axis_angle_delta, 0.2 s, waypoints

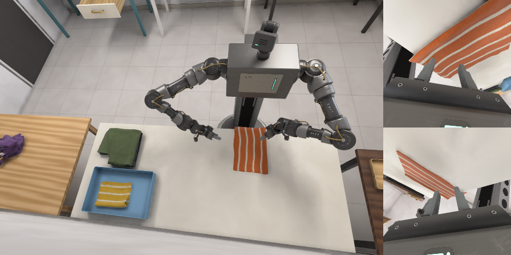R 311 -217 891, -1 71 -71, -67 -53 -52, 35. L 280 91 884, 2 -42 -91, 72 -63 30, 56. Base. Camera 879 -155 2270, -41 -16 -90, -13 98 -12

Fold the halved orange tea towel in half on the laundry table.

right position: -2.1 1.4 -0.3; rotation: 0.02 -0.71 0.71 7.8
left position: -1.5 1.5 -0.1; rotation: -0.42 -0.50 -0.76 9.2; gripper: 5.1
base: 0.0 0.0 0.0
